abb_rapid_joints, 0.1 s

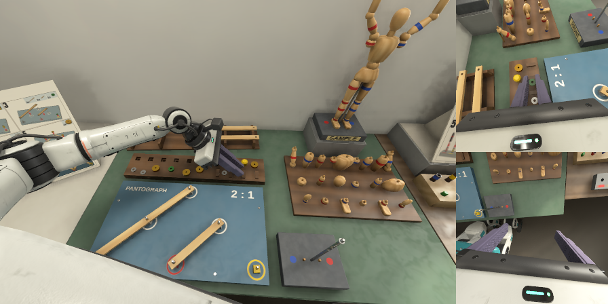R joints 101 85 -70 132 -67 112 -128, 280 -342 300, 0 0 -100, 0 -100 0, 128. L joints 50 44 -66 93 -92 55 -43, 500 87 52, 14 -63 -77, -98 -21 0, 18. Torso joints 340. Base. Head 16 50. Camera 144 21 565, 62 18 -76, 28 -96 0
T_ROB_R: MoveAbsJ [100.9,84.6,-69.9,132.0,-67.4,111.7,-128.0], vmax, fine, tool0;
T_ROB_R: g_MoveTo 128.0;
T_ROB_L: MoveAbsJ [50.2,43.7,-65.5,92.7,-91.8,54.7,-43.3], vmax, fine, tool0;
T_ROB_L: g_MoveTo 18.3;
Set_torso [340.1];
Set_base [0.0,0.0,0.0];
Set_head [16.1,49.8];

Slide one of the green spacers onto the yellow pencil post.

T_ROB_R: MoveAbsJ [101.0,84.6,-69.8,131.9,-67.2,111.9,-128.0], vmax, fine, tool0;
T_ROB_L: MoveAbsJ [53.7,46.0,-66.0,97.7,-90.1,56.9,-40.1], vmax, fine, tool0;
T_ROB_L: g_MoveTo 0.3;
Set_torso [339.2];
Set_base [-0.1,0.0,0.0];
